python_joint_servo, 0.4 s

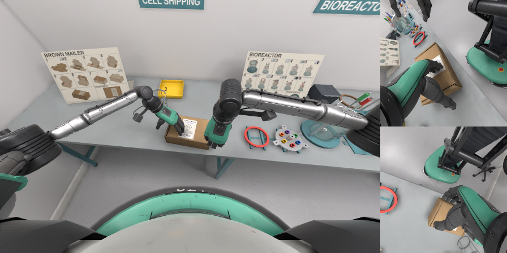R joints 65 46 -79 127 67 -94 -81, 346 -122 202, 60 -21 -77, -72 26 -64, 70, tips 15 4 124, 21 89 126, 4 89 125, -13 90 121, -28 92 108. L joints 49 39 -66 89 86 -71 -62, 417 103 97, -2 13 -99, 20 97 12, 96, tips 15 12 123, 21 -106 124, 4 -106 125, -13 -107 122, -28 -105 102. Torso joints 359. Base. Head 0 54. Camera 84 0 625, 56 0 -83, 0 -100 0
right.servo_j([1.127, 0.802, -1.380, 2.223, 1.175, -1.645, -1.422])
right.gripper.move(0.070)
right.move_thumb(0.015, 0.004, 0.124)
right.move_index(0.021, 0.089, 0.126)
right.move_middle(0.004, 0.089, 0.125)
right.move_ring(-0.013, 0.090, 0.121)
right.move_little(-0.028, 0.092, 0.108)
left.servo_j([0.863, 0.684, -1.147, 1.550, 1.508, -1.248, -1.084])
left.gripper.move(0.096)
left.move_thumb(0.015, 0.012, 0.123)
left.move_index(0.021, -0.106, 0.124)
left.move_middle(0.004, -0.106, 0.125)
left.move_ring(-0.013, -0.107, 0.122)
left.move_little(-0.028, -0.105, 0.102)
torso.move(0.359)
base.move(0.000, 0.000, 0.000)
head.move(0.000, 0.948)

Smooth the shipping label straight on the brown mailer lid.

right.servo_j([1.128, 0.800, -1.380, 2.222, 1.175, -1.646, -1.420])
right.move_thumb(0.015, 0.005, 0.125)
right.move_index(0.021, 0.090, 0.125)
right.move_middle(0.004, 0.090, 0.125)
right.move_little(-0.028, 0.092, 0.109)
left.servo_j([0.904, 0.799, -1.069, 1.672, 1.576, -1.328, -1.017])
